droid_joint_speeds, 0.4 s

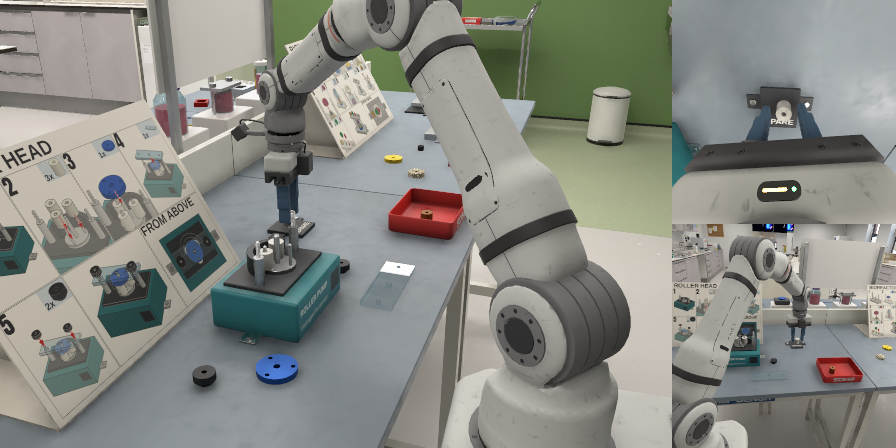R joints 40 36 85 0 59 -44, 522 -386 33, -1 0 -100, 8 -100 0, 38. Torso joints 391. Camera 103 647 484, 28 -88 -39, -95 -30 -1

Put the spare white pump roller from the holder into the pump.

[0.00, 0.01, 0.01, 0.00, -0.02, 0.00, 0.66, 0.000]
